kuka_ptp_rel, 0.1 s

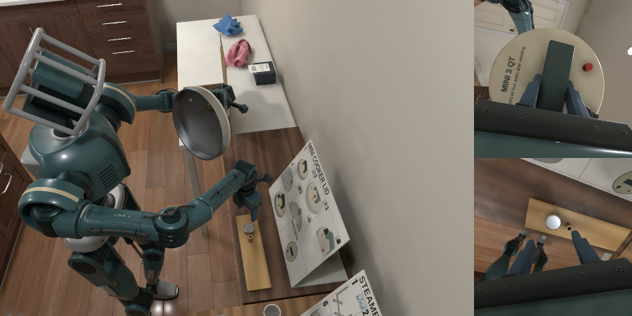R joints 86 4 -98 63 89 -81 -163, 530 11 130, 1 -1 -100, 68 -74 2, 62. L joints 29 51 -17 102 -22 70 18, 412 178 411, -10 -96 27, 1 27 96, 40. Torso joints 500. Base. Camera 610 -749 1196, -9 69 -72, 100 8 -5

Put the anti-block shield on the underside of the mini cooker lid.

R: PTP_REL {A1 -0.46, A2 -0.10, A3 -0.10, A4 -0.19, A5 -0.33, A6 0.31, A7 -0.02}
L: GRIP(0.0)
